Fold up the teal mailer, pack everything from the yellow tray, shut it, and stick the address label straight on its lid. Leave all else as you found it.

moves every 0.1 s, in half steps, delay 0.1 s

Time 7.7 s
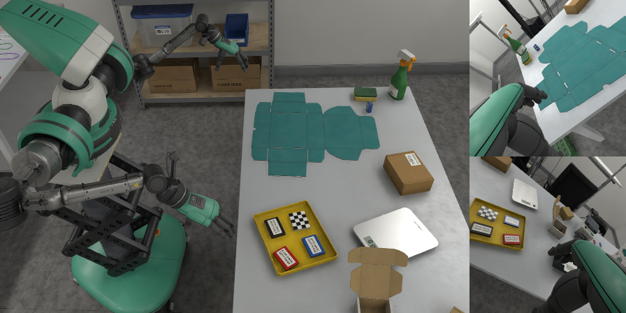C544 R471722415501600500599499488096t515488623i521606624m504606625r487607622l472604602e365668393 L482740628499600500401499512096t515512623i521394624m504394625r487393622l472396602e388735630

hold
B501503500
B503511501
B505522503
B508533505
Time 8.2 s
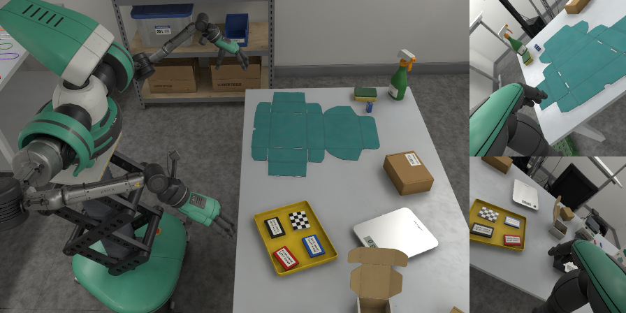C544 R472723416501600501599499488096t515488623i521606624m504606625r487607622l472604602e366668394 L482740630500600500401500512096t515512623i521394624m504394625r487393622l472396602e388735632

B511544506
B513553507
B514559508
B515564509
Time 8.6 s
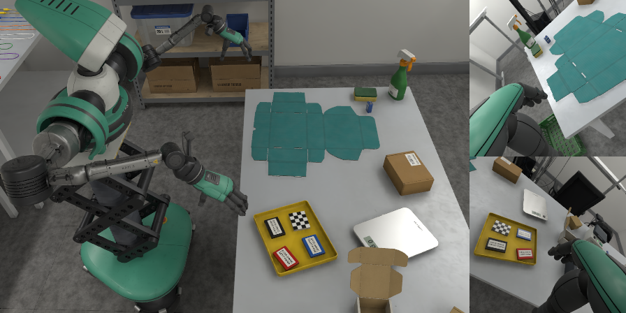C544 R481722437501600501599499490096t515488623i521606624m504606625r487607622l472604602e374668410 L487740651499600500401499510096t515512623i521394624m504394625r487393622l472396602e392735649

B516567509
B516569509
B516568509
B516565509
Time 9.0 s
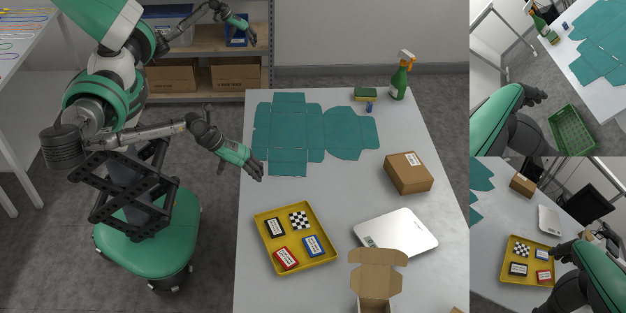C544 R493722467501600500600499492096t515488623i521606624m504606625r487607622l472604602e386668437 L494740681499600500400499508096t515512623i521394624m504394625r487393622l472396602e398735675

B515560508
B513554507
B511546506
B509536505
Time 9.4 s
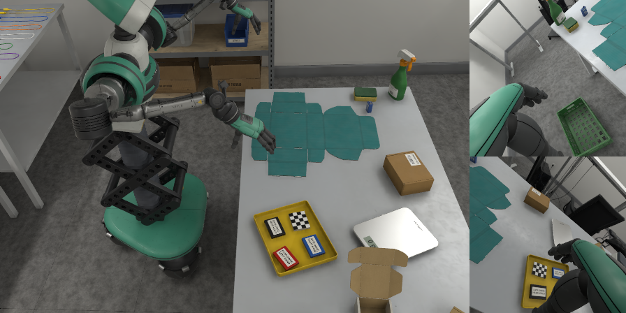C544 R503722494500600500600500494096t515488623i521606624m504606625r487607622l472604602e397668462 L499741708499600500400499506096t515512623i521394624m504394625r487393622l472396602e404735701

B506525503
B503513502
hold
hold
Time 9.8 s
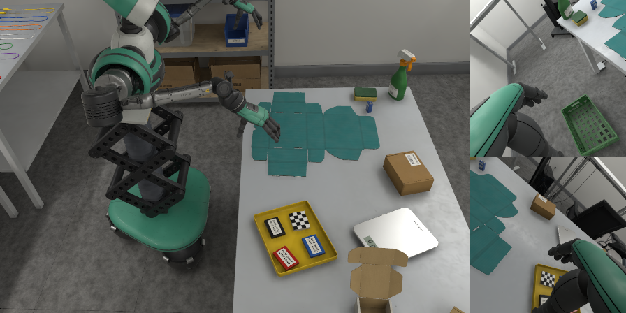C544 R506722504500600500600500495096t515488623i521606624m504606625r487607622l472604602e402668473 L500741718499600499400499505096t515512623i521394624m504394625r487393622l472396602e406735712

hold
hold
R501498504
hold
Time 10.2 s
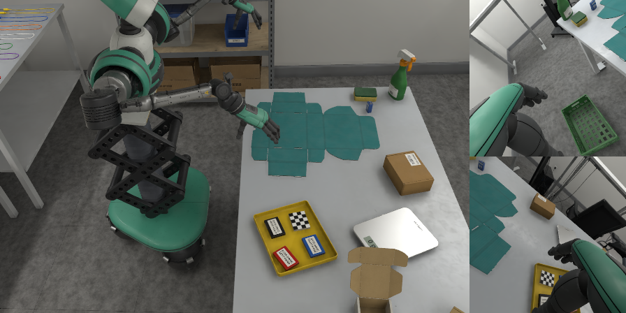C544 R506722503501600501600499495096t515488623i521606624m504606625r487607622l472604602e402668473 L500740717499600500400499505096t515512623i521394624m504394625r487393622l472396602e406735712

hold
hold
hold
Lt517491502i501493497m500497500
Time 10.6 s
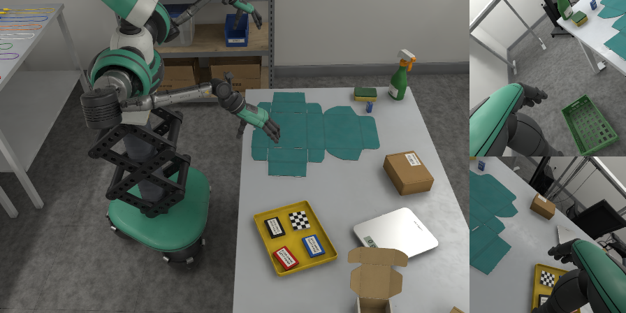C544 R506722503501600501600499495096t515488623i521606624m504606625r487607622l472604602e402668473 L500740717499600500400499505096t515512623i521394624m504394625r487393622l472396602e406735712

Lt548461497i502480490m500484497r499493498l499498499
Lt560431479i504471482m500471491r498479491l496494496
Lt539411459i505469476m500462481r496474486l492488490
Lt500419455m500470481r496473481l490486487
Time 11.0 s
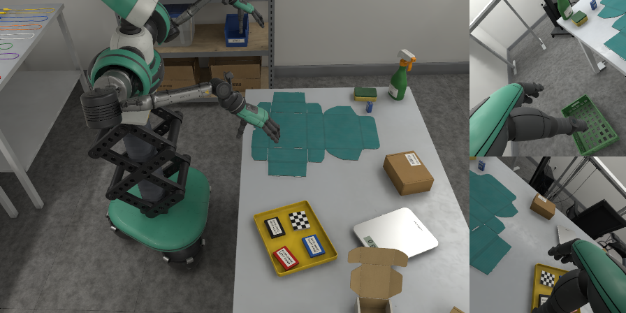C544 R506722503501600500600499495096t515488623i521606624m504606625r487607622l472604602e402668473 L500740717499600500400499505078t572465614i524372612m504372620r486379617l470393600e406735712

Lt481449470m501484488r497483486l492487486
Lt482479489i500497496r499494495l495493493
Lt490496500i497507507m500507506r500502502
Lt494511508i491536523m499541520r501525516l499503502
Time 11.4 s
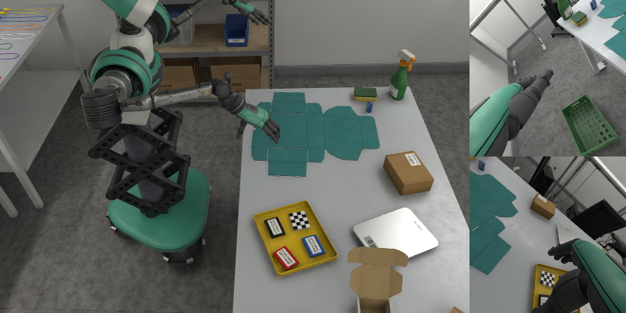C544 R506722503501600500600499495096t515488623i521606624m504606625r487607622l472604602e402668473 L500740717499600500400499505030t561400577i526361602m505349605r483359602l461380590e406735712

Lt489526512i492569525m500589506r504574512l505540516
Lt479539508i495579514m502595468r507594476l514574499
Lt467545496i498553502m502563451r506571450l516572468
Lt474533493m502521462r504528453l506543459
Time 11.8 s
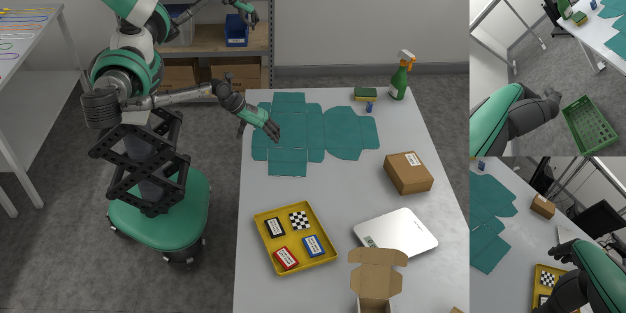C544 R506722503501600500600499495096t515488623i521606624m504606625r487607622l472604602e402668473 L500740717499600500400499505000t543429588i517435628m505448600r488448602l473437600e406735712

Lt484519494i500506498l504510470
Lt495504497i500504499m500501496r500500493l504500492
Lt498502498l501499496
Rt518509502i501507497m500503500r500501500
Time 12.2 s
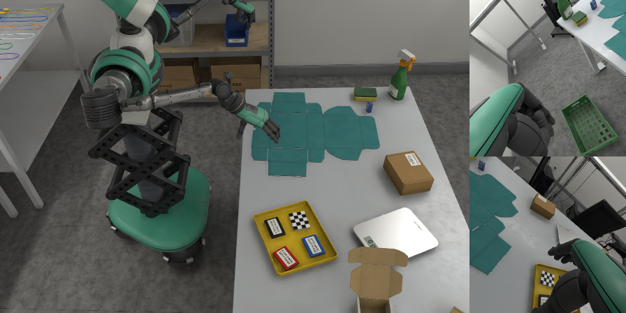C544 R506722503501600500600499495096t515488623i521606624m504606625r487607622l472604602e402668473 L500740717499600500400499505000t522454581i517448626m506456575r490460567l477462562e406735712

Rt548539497i502520490m500516497r499508497l499502499 Li501503499l500500498
Rt559569479i504529482m500529491r498521491l496506496
Rt538589459i505531476m500538481r497526486l492512490
Rt500580455m501530481r496527481l491514487 Li500501500
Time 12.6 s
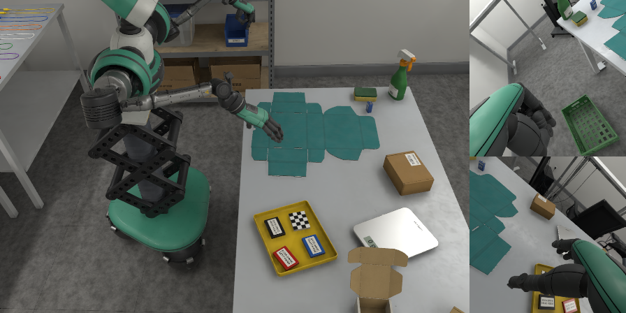C544 R506722503501600500600499495078t571535615i524628612m504628620r486621616l470607600e402668473 L500740717499600500400499505000t521455580i518452624m506457575r490460566l477461560e406735712

Rt482552468m501515488l492513486
Rt484524485i500503496m500505495r498506495l495507493
Rt491505499i497493507m500493506r500498502
Rt495488509i491464523m499457520r501476516l499497502
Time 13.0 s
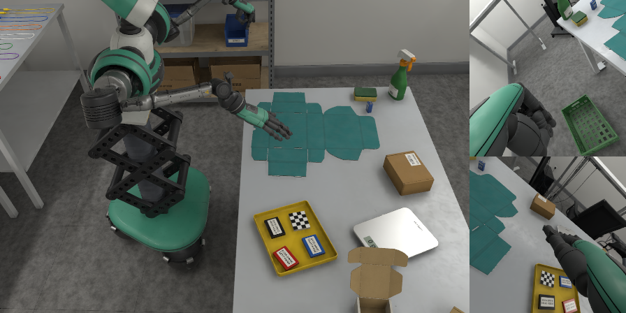C544 R506722503501600500600499495028t562601575i526639602m504650605r483641601l461620590e402668473 L500740717499600500400499505000t521455580i517452625m506457575r490460566l477462560e406735712

Rt488473513i492431525m500410505r504427513l505460516
Rt478460509i495421514m502405468r506406477l514426499
Rt467454496i498447502m502439451r506427450l516428468
Rt474467493m502480463r503470452l506458457
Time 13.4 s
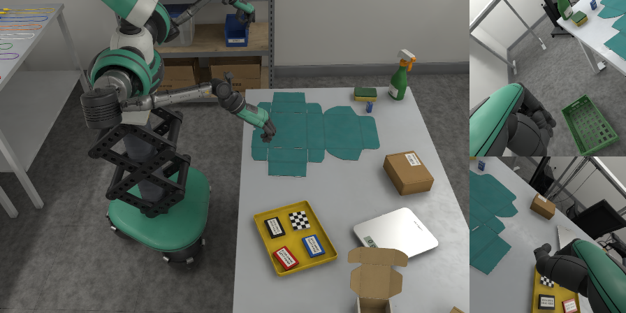C544 R506722503501600500600499495000t543571588i517565628m505552599r488553603l473563600e402668473 L500740717499600500400499505000t521455580i517452625m506457575r490460566l477462560e406735712

Rt485481496i500494498l505489472
Rt495496497i500496499m500499496r500500493
Rt498498498i501496499l501501496 L500500500
Ri501496499l501501497 L506502497
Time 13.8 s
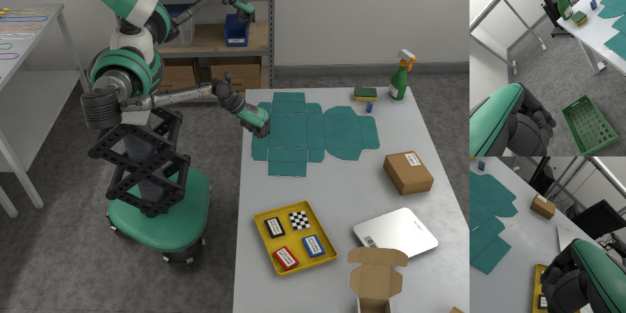C544 R506722503501600500600499495000t522546582i517552625m506544575r490540567l477538563e402668473 L500740717499600500400499505000t521455580i517452625m506457575r490460566l477462560e406735712

L516510491497500497500
L535522481496498496500
Ri500499500 L553534469495498491500e523518484
L571542456495498489500e532522478
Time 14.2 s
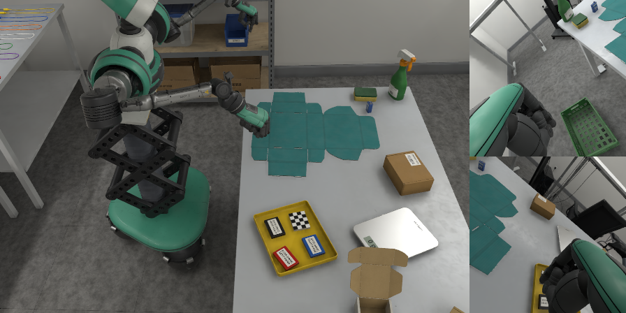C544 R506722503501600500600499495000t521545580i518548625m506543575r490540566l478539560e402668473 L505744714501600498400501504000t521455580i517452624m506457575r490460566l477462560e407736711

L584548438492500486500
L593552421492502483500
L601550403495504480500e551524463
L604546386496508479500e555518462
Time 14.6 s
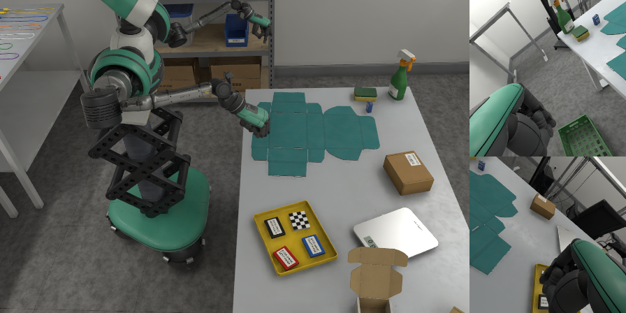C544 R506722503501600500600499495000t521545580i517548625m506543575r490540566l478539560e402668473 L523754700511599493401511504000t521455580i517452624m506457575r490460566l477462560e415740706

L602538372497510476500e558514462
L595530362498512474500e558510459
L584520358499516473500e555506459
L571510362501518475500e552502462
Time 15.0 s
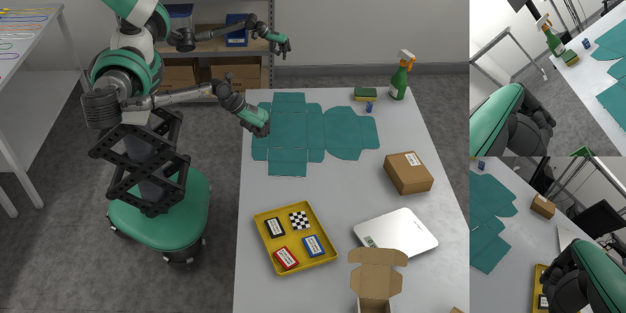C544 R506722503501600500600499495000t521545580i517548625m506543575r490540566l478539560e402668473 L543761674525596490404526512000t521455580i517452624m506457575r490460566l477462560e427743699

L557506370502518476500e545500466
L542502384502516479500e538498470
L530498406502514482500e529494476
L519496433500510486500e520496484
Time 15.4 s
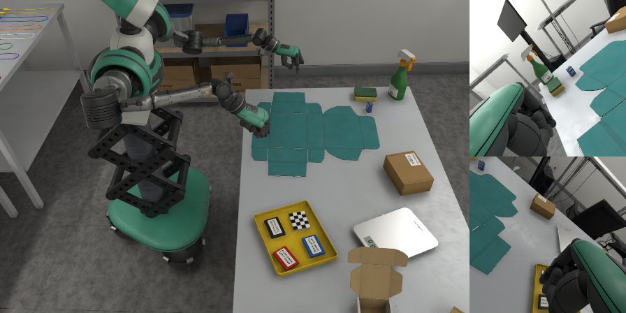C544 R506722503501600500600499495000t521545580i517548625m506543575r490540566l478539560e402668473 L555762649538592488411539523000t521455580i517452624m506457575r490460566l477462560e437742691

L510496461500506492500
L503500483
hold
hold
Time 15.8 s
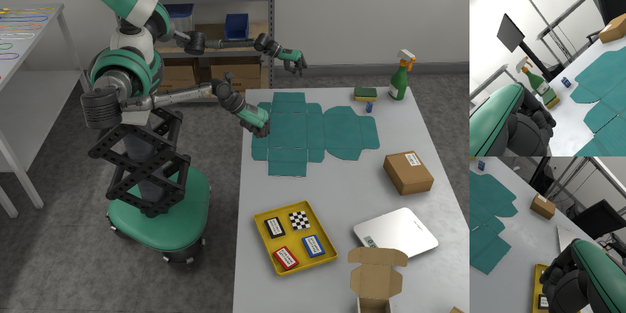C544 R506722503501600500600499495000t521545580i517548625m506543575r490540566l478539560e402668473 L557762642542590487414544527000t521455580i517452624m506457575r490460566l477462560e440742689

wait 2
R502500493500500497500
R506502483502500496500
R511506471503502492500
R514512462503502489500e488550484
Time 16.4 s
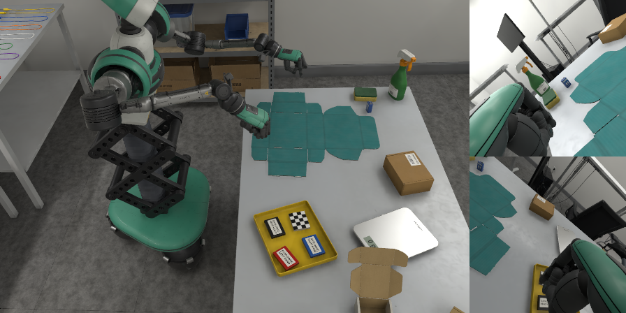C544 R506722502502600501600498495000t521545580i517548625m506543575r490540566l478539560e401669473 L557762642542590487414544527000t521455580i517452624m506457575r490460566l477462560e440742689

R516518455503502486500e488570481
R520528451505502485500e489580483
R524538450503502483500e491590487
R527550456503500483500e497600491
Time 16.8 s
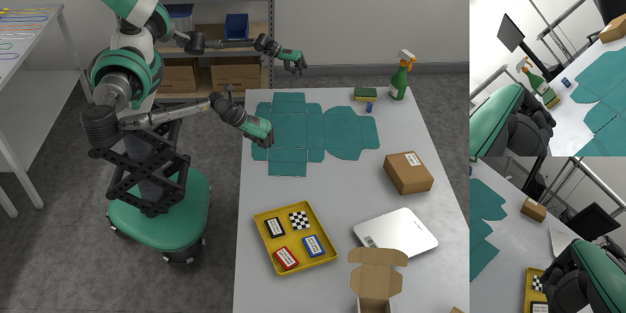C544 R510726493511599504599489494000t521545580i517548625m506543575r490540566l478539560e399682469 L557762642542590487414544527000t521455580i517452624m506457575r490460566l477462560e440742689

R532560470503500483500e506610500
R539568486502498484500e511612509
R544574506501494483500e525618521
R550576527499492484500e532614531
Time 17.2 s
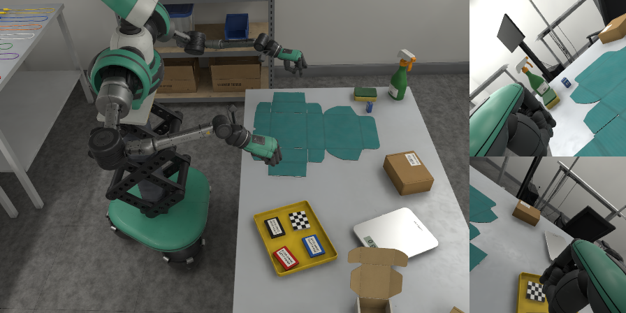C544 R517738486522597506597478494000t521545580i517548625m506543575r490540566l478539560e399703469 L557762642542590487414544527000t521455580i517452624m506457575r490460566l477462560e440742689

R554576548499490484500e538608541
R557568567498488486500e545598548
R558558583498486486500e549586555
R556546595496484487500e550574560
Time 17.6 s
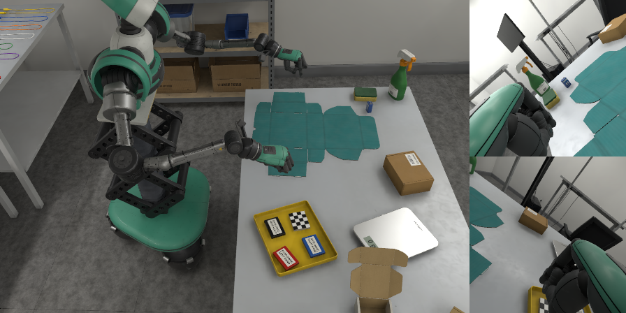C544 R529753495532594508595468501000t521545580i517548625m506543575r490540566l478539560e407726477 L557762642542590487414544527000t521455580i517452624m506457575r490460566l477462560e440742689

R552534599496484487500e549562558
R545526598495486489500e543550555
R538516588495486489500e538538549
R531506575496488490500e531526542
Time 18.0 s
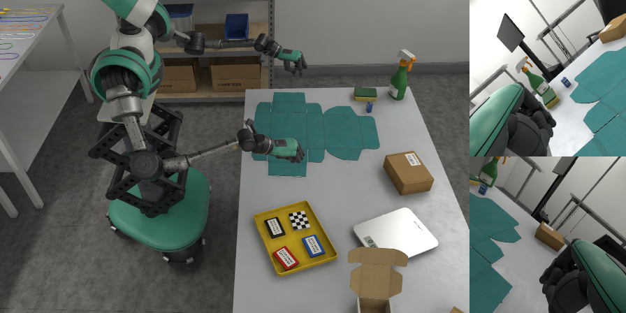C544 R540761514538592509591461512000t521545580i517548625m506543575r490540566l478539560e417739489 L557762642542590487414544527000t521455580i517452624m506457575r490460566l477462560e440742689

R521504557496492493500e523520530
R512500536e515512519
R504500516500498497500e505506509
hold
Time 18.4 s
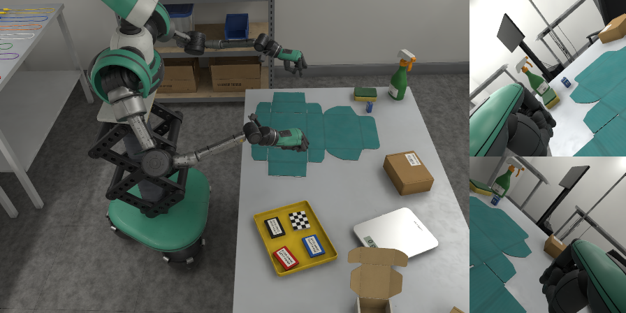C544 R545762527542590509588457519000t521545580i517548625m506543575r490540566l478539560e423743495 L557762642542590487414544527000t521455580i517452624m506457575r490460566l477462560e440742689

hold
hold
R520536498 L514532500
R540574496 L531562501500502500500
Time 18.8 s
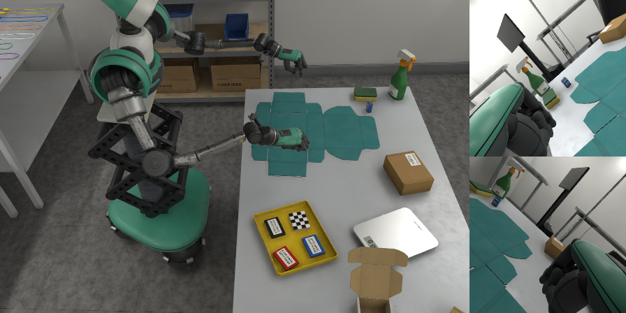C544 R545762527543590509588456519000t521545580i517548625m506543575r490540566l478539560e423743496 L557762642542590487414544527000t521455580i517452624m506457575r490460566l477462560e440742689

R548594496 L538580500
R543584496499500501500 L537574501
R527568497 L528568501
R514552498 L521558502
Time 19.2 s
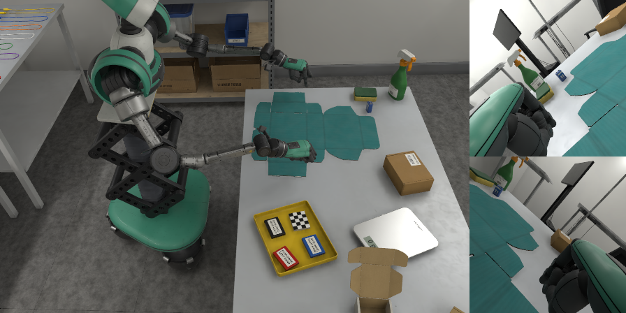C544 R553778527542590510588457519000t521545580i517548625m506543575r490540566l478539560e429745502 L564776642541590486414543528000t521455580i517452624m506457575r490460566l477462560e444743684

R504542499 L513546502
R500534500 L507538499
R497522500 L503532500
L500526500
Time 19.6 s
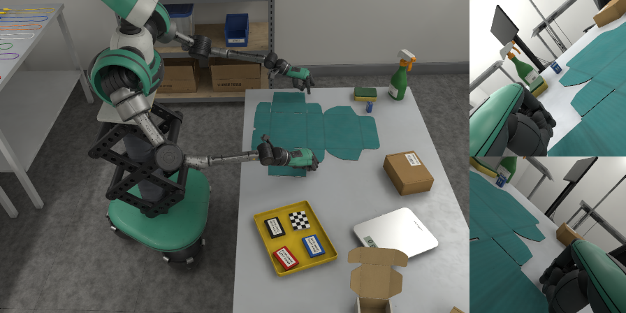C544 R555787526542590509588457519000t521545580i517548625m506543575r490540566l478539560e431745505 L567786642541590486414544528000t521455580i517452624m506457575r490460566l477462560e446743679

L499516501
hold
hold
R484504501 L483502502
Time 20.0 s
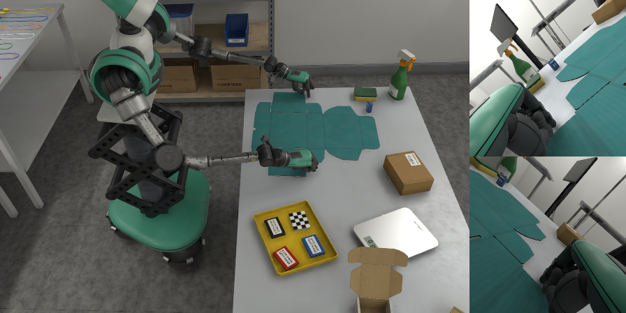C544 R555788526543590509588456519000t521545580i517548625m506543575r490540566l478539560e431745505 L567790642542590486414544528000t521455580i517452625m506457575r490460566l477462560e447743678

R467504503 L465504503
R450504505i500498499 L445504505
R439504508 L432504506
R433504508i500496499 L423504509
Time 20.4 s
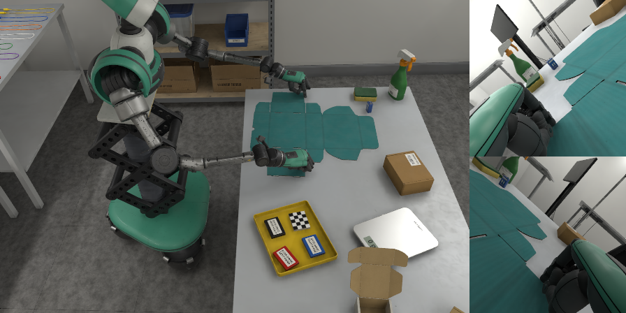C544 R550788527543590509588456519000t521545580i517551625m506543575r490540566l478539560e425747503 L561790643542590487415544527000t521455580i517451625m506457575r490460566l477462560e441746682

R430504508 L419504510
R430504508i500495499 L418504509i500503499
R430502508i500496499 L416504507
R432502509i501494498 L418504506
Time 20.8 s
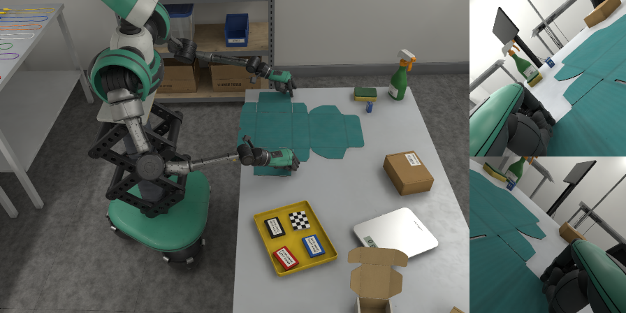C544 R537788528543590509588456519000t521545580i517551625m506543575r490540566l478539560e413751500 L545790645542590487415544527000t521455580i517450625m506457575r490460566l477462560e426751688

R433502508 L421504506i500504499
R436502505 L429504506
R445502502 L439504505i501504498
R466502502 L463504502i501504498
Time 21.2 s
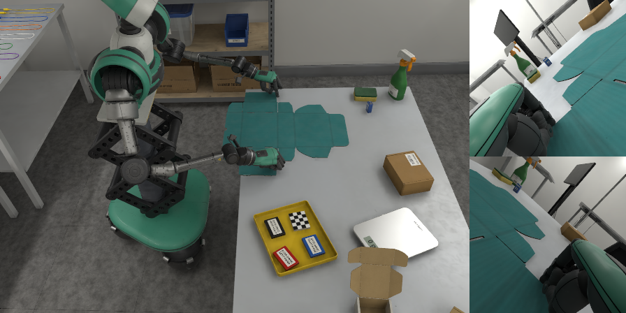C544 R523788530543590509588456519000t521545580i517548625m506543575r490540566l478539560e400752498 L529790646542590487415544527000t521455580i517451625m506457575r490460566l477462560e412753693

L484506501i501505498
L497506500i499500500
R500504500
R500500500501498501500 L499502499i500501500
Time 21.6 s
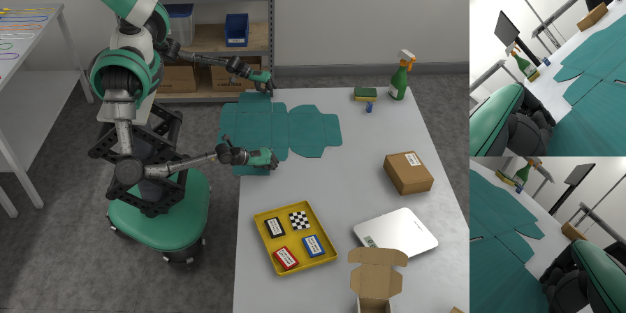C544 R519788530543590509588456519000t521545580i517547624m506543575r490540566l478539560e396752497 L525790646542590487415544527000t521455580i517452624m506457575r490460566l477462560e407753695

R504484499504500504500 L496486493501504504500
R513466499508500509500i500498499 L491466484500508508500i500503499
R526454498518502516500i500501500 L471456467499514517500i501504499
R533456497529502525500i499503501 L448460450499522525500i500501500
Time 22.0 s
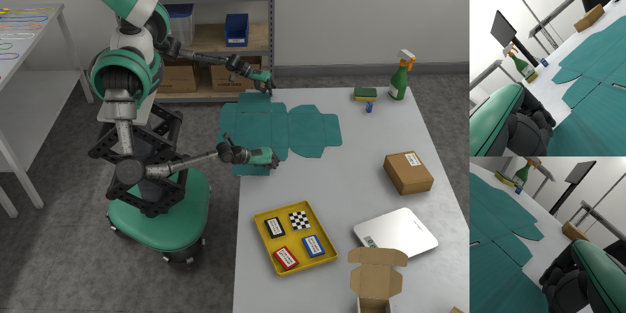C544 R520785530540591512589458518000t521545580i518545623m506543575r490540566l478539560e398750495 L524787645539591486414542530000t521455580i517452624m506457575r490460566l477462560e408751697

R538462494540502534500i500502501 L433466437498530532500i500499500
R544466494545502540500e578480501 L426470430497532535500
R548468493550504538500i500501500 L422476425498534532500
R548472499553506536500 L418484424496534525500
